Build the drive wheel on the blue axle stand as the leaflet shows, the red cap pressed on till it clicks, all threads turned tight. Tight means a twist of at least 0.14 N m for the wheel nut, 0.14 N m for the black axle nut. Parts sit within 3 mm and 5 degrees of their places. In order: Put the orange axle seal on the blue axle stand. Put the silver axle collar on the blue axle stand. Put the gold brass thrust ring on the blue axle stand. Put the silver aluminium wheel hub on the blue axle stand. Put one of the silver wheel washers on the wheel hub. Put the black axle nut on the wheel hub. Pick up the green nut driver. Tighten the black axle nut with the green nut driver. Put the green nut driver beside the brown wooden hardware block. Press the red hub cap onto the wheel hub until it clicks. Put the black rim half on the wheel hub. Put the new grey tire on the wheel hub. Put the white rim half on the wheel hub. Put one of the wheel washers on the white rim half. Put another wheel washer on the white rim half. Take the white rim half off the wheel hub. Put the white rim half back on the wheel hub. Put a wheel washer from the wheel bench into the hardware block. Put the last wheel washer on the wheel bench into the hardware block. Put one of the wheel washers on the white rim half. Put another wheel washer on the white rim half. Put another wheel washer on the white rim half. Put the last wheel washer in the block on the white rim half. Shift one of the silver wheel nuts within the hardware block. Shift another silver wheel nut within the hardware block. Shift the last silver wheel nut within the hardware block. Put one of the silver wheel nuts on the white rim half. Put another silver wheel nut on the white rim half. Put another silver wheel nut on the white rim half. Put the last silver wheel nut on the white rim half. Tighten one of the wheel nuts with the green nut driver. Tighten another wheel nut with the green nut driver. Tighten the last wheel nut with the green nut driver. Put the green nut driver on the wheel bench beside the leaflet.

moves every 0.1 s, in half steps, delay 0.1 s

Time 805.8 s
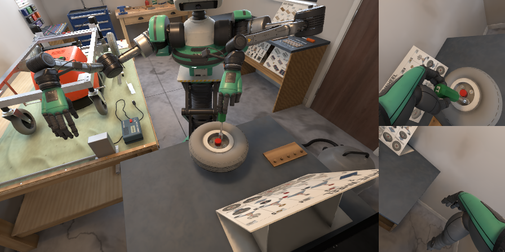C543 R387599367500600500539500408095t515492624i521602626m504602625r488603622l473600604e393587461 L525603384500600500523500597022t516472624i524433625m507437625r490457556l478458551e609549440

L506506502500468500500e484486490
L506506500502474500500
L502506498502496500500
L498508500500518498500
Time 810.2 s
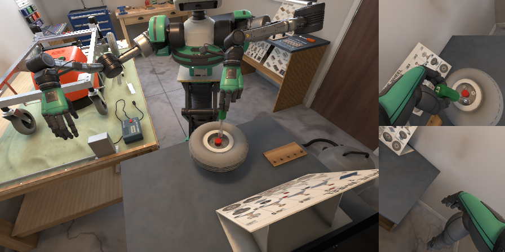C543 R387599367500600500539500408095t515492624i521602626m504602625r488603622l473600604e393587461 L525599383499600500515500599022t515472624i524433625m507437625r490457556l478458551e608547440

L514494484
hold
hold
L500500500
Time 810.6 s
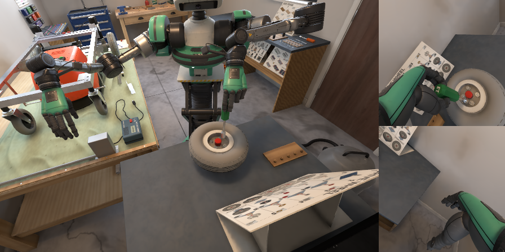C543 R387599366500600500539500408095t515492624i521602626m504602625r488603622l473600604e393587461 L527598380500600501513499599022t515472624i524433625m507437625r490457556l478458551e608546440

hold
hold
hold
L496498508
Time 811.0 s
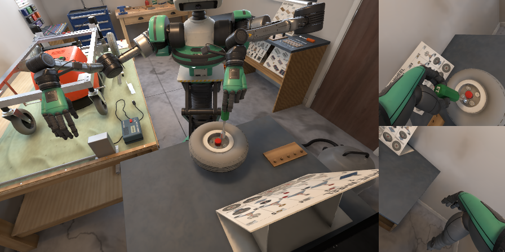C543 R387599367500600500539500408095t515492624i521602626m504602625r488603622l473600604e393587461 L527598380500600501513499599022t515472624i524433625m507437625r490457556l478458551e608547440

L490500516
L488504518500502500500
L492510514
L496516508
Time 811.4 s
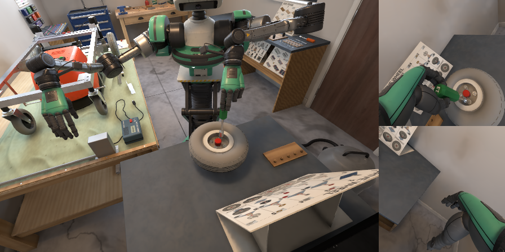C543 R387599367500600500539500408095t515492624i521602626m504602625r488603622l473600604e393587461 L525599383500600501514499599022t515472624i524433625m507437625r490457556l478458551e608546440

L500518502500498500500
L500514500500484500500
L500510500500472500500
L498506500500478500500
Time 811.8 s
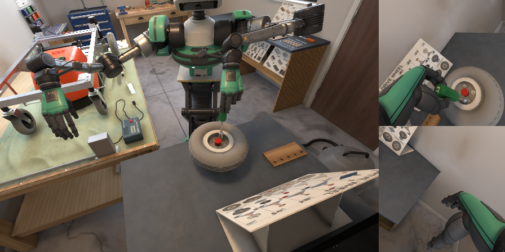C543 R387599366500600500539500408095t515492624i521602626m504602625r488603622l473600604e393587461 L525602384500600501507499600022t515472624i524433625m507437625r490457556l478458551e608547439

L498504500500492500500
L500504500500506500500
L502504500500516500500e510502508
L502504500500520500500
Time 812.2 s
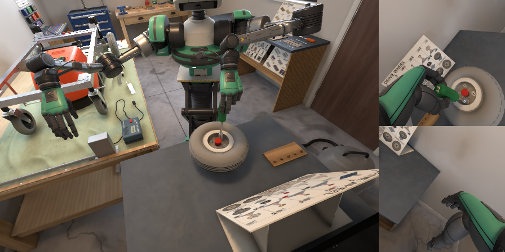C543 R387599367500600500539500408095t515492624i521602626m504602625r488603622l473600604e393587461 L525603383499600500503500600022t515472624i524433625m507437625r490457556l478458551e606547438

L500504500500520500500
L500506502500520500500
L500506502500520500500
L502506502500520500500
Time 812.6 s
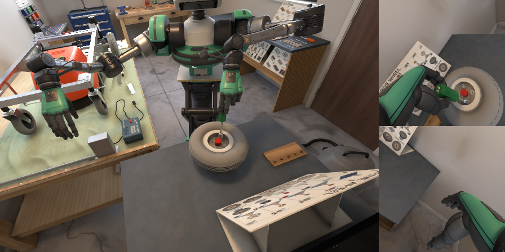C543 R387599367500600500539500408095t515492624i521602626m504602625r488603622l473600604e393586461 L525603384499600500518500598022t515472624i524433625m507437625r490457556l478458551e609548440

L502506500500520500500
L502508500500518498500
L502510500500516498500
L500510500502510500500
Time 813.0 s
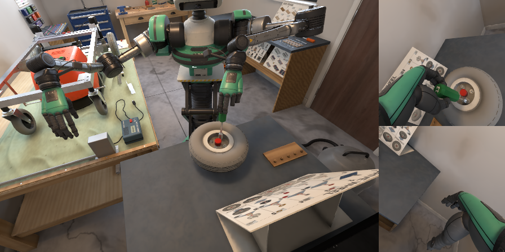C543 R387599367500600500539500408095t515492624i521602626m504602625r488603622l473600604e393586461 L525603383500600500530500595022t515472624i524433625m507437625r490457556l478458551e611550441

hold
hold
L502502500
L502498500
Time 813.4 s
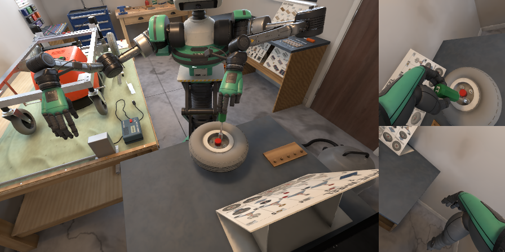C543 R387599367500600500539500408095t515492624i521602626m504602625r488603622l473600604e393586461 L525603383500600500533500594022t515472624i524433625m507437625r490457556l478458551e611550441

L502494500
L502492500500498500500
L500492500500488500500e494488498
L500496500500478500500e488482494
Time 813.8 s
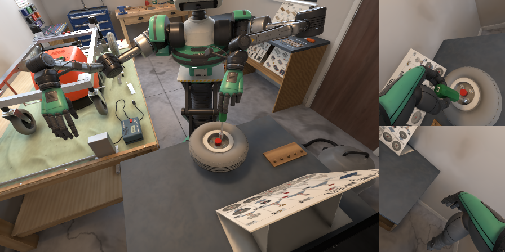C543 R387599366500600500539500408095t515492624i521602626m504602625r488603622l473600604e393586461 L525602383500600501532499595022t515472624i524433625m507437625r490457556l478458551e611550442

L500498502500470500500
L500498502500466500500
L500498500500468500500
L500500500500472500500
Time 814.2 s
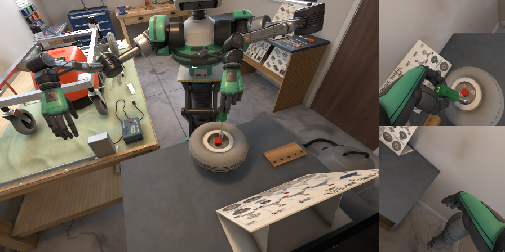C543 R387599367500600500539500408095t515492624i521602626m504602625r488603622l473600604e393586461 L525602383499600501510499599022t515472624i524433625m507437625r490457556l478458551e608547440

L500502500500484500500
L500504502
L500504502
L500504500
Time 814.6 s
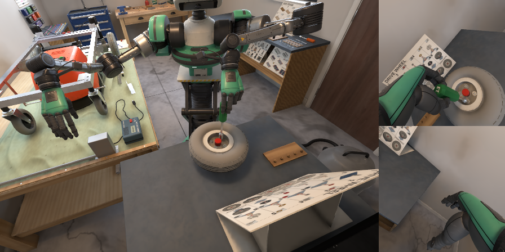C543 R387599367500600500539500408095t515492624i521602626m504602625r488603622l473600604e393586461 L525603383499600501500499600022t515472624i524433625m507437625r490457556l478458551e606546438

L502504500500508498500
L502504498500516498500
L500504500500518500500
L500504500500520500500
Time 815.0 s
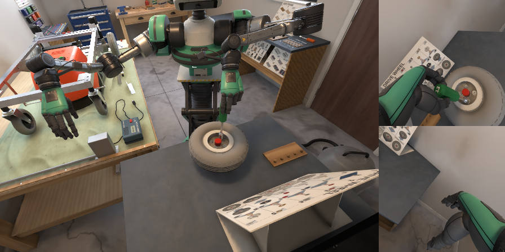C543 R387599367500600500539500408095t515492624i521602626m504602625r488603622l473600604e393586461 L525603383500600500507500600022t515472624i524433625m507437625r490457556l478458551e607547439

L500504502500520500500
L500506502500520500500
L502506502500520500500
L502506500500520500500
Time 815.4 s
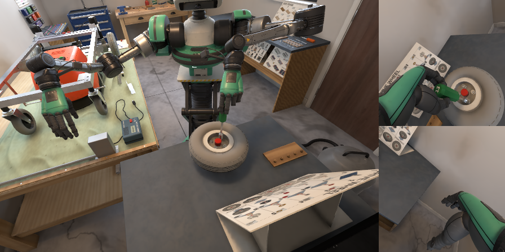C543 R387599367500600500539500408095t515492624i521602626m504602625r488603622l473600604e393586461 L525603383500600500521500598022t515472624i524433625m507437625r490457556l478458551e609548440

L502508500500518500500
L502510500502516500500
L500510500
hold
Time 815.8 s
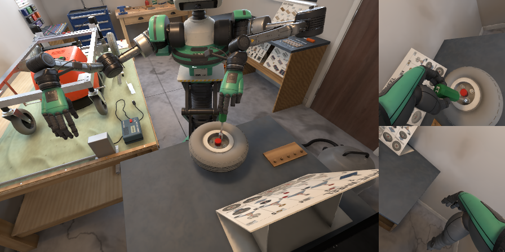C543 R387599367500600500539500408095t515492624i521602626m504602625r488603622l473600604e393586461 L526603383500600500532500595022t515472624i524433625m507437625r490457556l478458551e611550442

hold
hold
L502502502e500496502
L502496502e498492502
L500494500e500494502
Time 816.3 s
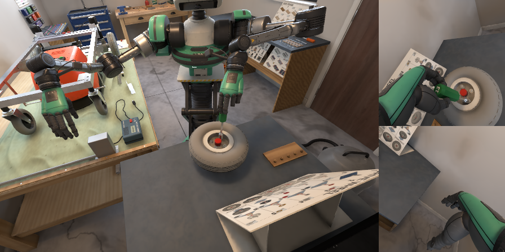C543 R387599367500600500539500408095t515492624i521602626m504602625r488603622l473600604e393586461 L526603383500600500533500595022t515472624i524433625m507437625r490457556l478458551e611550442

L500492500500498500500e502496502
L500492502500488500500e496492498
L500496502500478500500
L500500502500470500500
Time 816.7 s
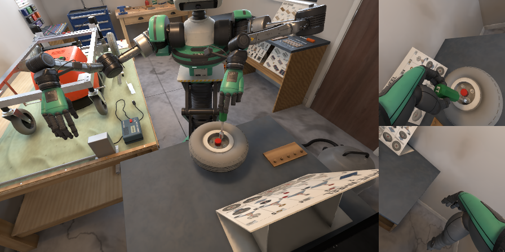C543 R387599367500600500539500408095t515492624i521602626m504602625r488603622l473600604e393586461 L526602383500600501527499596022t515472624i524433625m507437625r490457556l478458551e611549442

L500500502500466500500
L500500502500468500500
L500498500500474500500
L500500500500484500500
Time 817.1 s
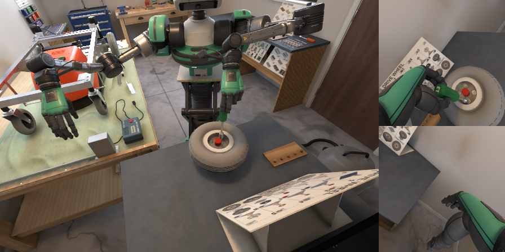C543 R387599366500600500539500408095t515492624i521602626m504602625r488603622l473600604e393586461 L526602383500600501505499600022t515472624i524433625m507437625r490457556l478458551e607547439

L500502502
L500506502
L500506500500502500500
L502504500500508500500
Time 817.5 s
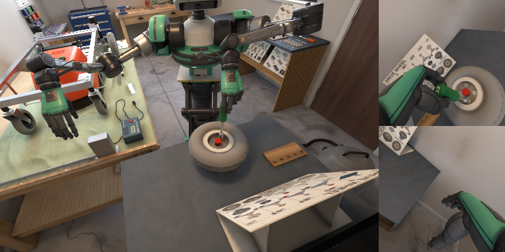C543 R387599367500600500539500408095t515492624i521602626m504602625r488603622l473600604e393586461 L526603383500600500500500600022t515472624i524433625m507437625r490457556l478458551e606546438

L502504500500514500500
L500504500500518500500
L500504500500520500500
L500504500500522500500e510502510
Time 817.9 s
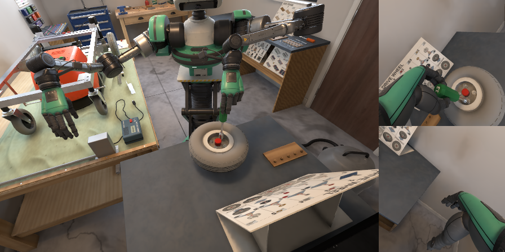C543 R387599367500600500539500408095t515492624i521602626m504602625r488603622l473600604e393586461 L526603383500600500510500599022t515472624i524433625m507437625r490457556l478458551e608548439

L500504502500520500500
L502506502500520500500
L502506500500520500500
L502508500500518500500
